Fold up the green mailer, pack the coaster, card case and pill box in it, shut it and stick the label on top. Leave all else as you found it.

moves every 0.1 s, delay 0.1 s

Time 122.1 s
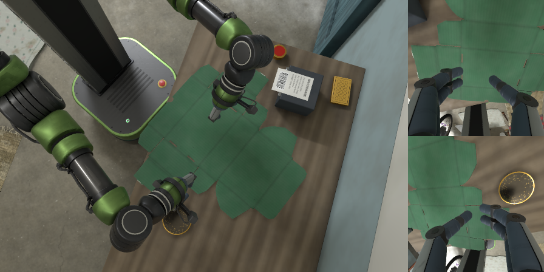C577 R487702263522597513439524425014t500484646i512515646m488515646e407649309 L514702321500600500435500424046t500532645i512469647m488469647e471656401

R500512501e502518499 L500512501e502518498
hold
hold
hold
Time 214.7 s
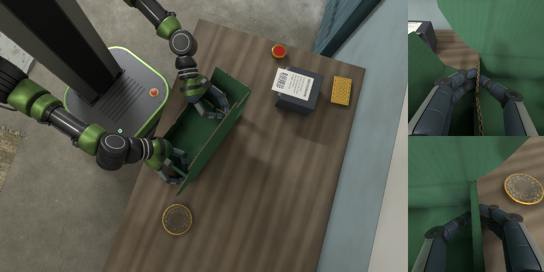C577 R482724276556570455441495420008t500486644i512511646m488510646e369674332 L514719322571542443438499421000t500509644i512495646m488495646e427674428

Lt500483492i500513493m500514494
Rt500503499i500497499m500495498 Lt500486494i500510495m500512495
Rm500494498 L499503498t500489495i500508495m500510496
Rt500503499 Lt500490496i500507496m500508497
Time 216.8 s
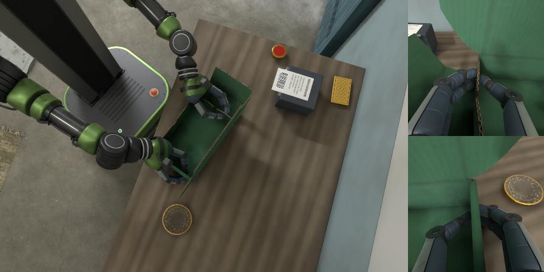C577 R483725275557567453441495420005t500488643i512510646m488509646e368674333 L514719322572540443438499421000t500510645i512494646m488494647e427674427

R498514501495499493500m500490496
R498515501494499492500
R498517502493499491500 L499504498
hold
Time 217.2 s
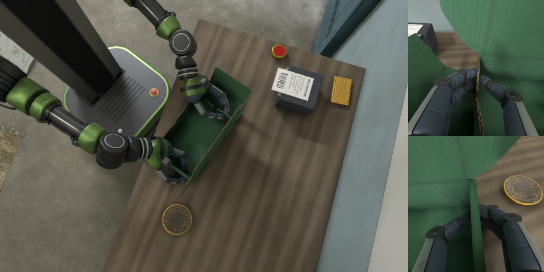C577 R483725275558566452440494420005t500488643i512509646m488509645e368674333 L514719322572540443438499421000t500510645i512494646m488494647e427674427

R498517502
hold
hold
hold
R498517502503501493500 L499504498t500497499i500502499m500503499
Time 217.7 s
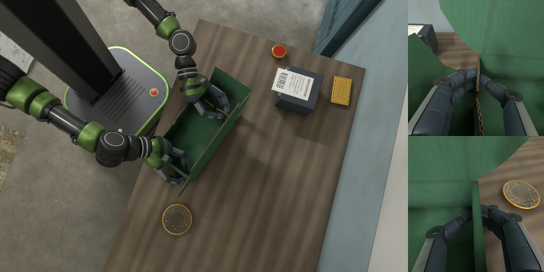C577 R483724275559563450442490419005t500488643i512510646m488508645e368674333 L514719322572539443438499421000t500510645i512494646m488494647e427674427

R499514501505500494500 L499503498t500501500i500501500m500501500
R500511500507500495500 L498501498t500502500i500498500m500498500
R500507500508500496500 L497496499500500498500t500503500i500497500m500497500
R500506499 L493483501503499503500t500503500i500496500m500496500
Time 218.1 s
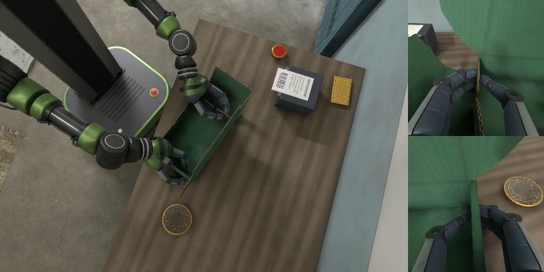C577 R483725275558567453440495420004t500488643i512509645m488509646e368674333 L514719322572539443438499421002t500512645i512493646m488493647e427674428

L491468504507498508500t500507500i500491500m500490500
L495456512508497514500t500515500i500483500m500483500
L503452521509496518500t500522500i500476500m500476500
L515455532506497522500t500520500i500477500m500478500
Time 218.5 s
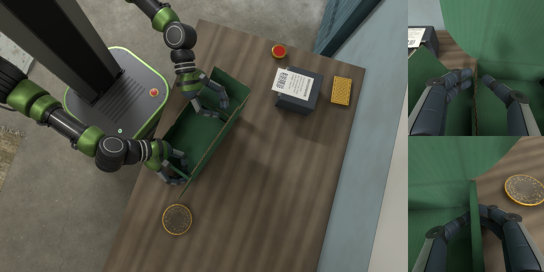C577 R483725275559567455441498419004t500488643i512509645m488509646e368674333 L511709324568550446439498421024t500523646i512482646m488481647e425674430

L526460540504499523500
L536474546500501523500
L543488549496502522500
L548503550494502521500
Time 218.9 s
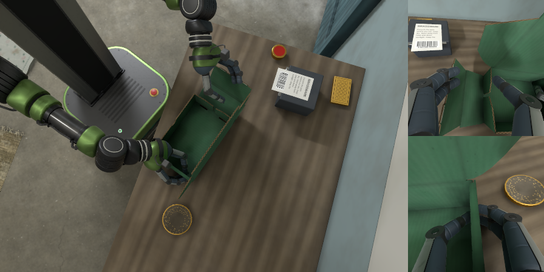C577 R483725275560567455441498419004t500488643i512509645m488509646e368674333 L519698336554567449442486420058t500539646i512463646m488463647e427674426

L549512549492502520500m500499500
L544521541491502518500
L535528531491502515500
L522536517491501512500
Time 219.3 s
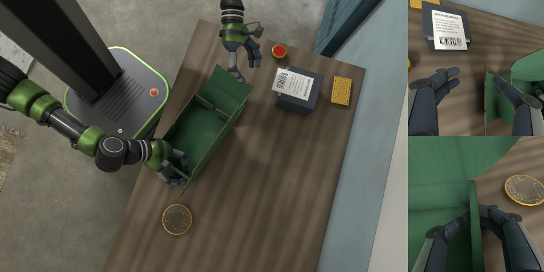C577 R483725275559567455441498419004t500488643i512509645m488509646e368674333 L533702351537572441445466424059t500539645i512462646m488463647e438674420

L510539503492501509500
L498531491493500506500
L490518482494500505500
L483503475495500503500
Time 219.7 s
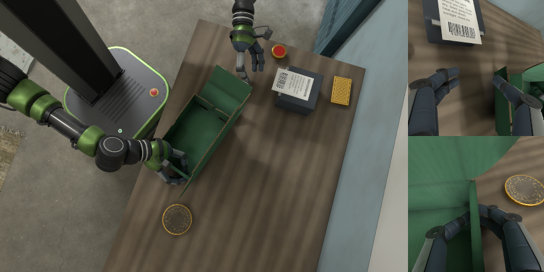C577 R483725275559567455441498419004t500488643i512509645m488509646e368674333 L537713352529570434448454428059t500539645i512462646m488463647e446673419

L479493471495500503500
L477488468495500503500
L476487468495500503500
L476487467495500503500
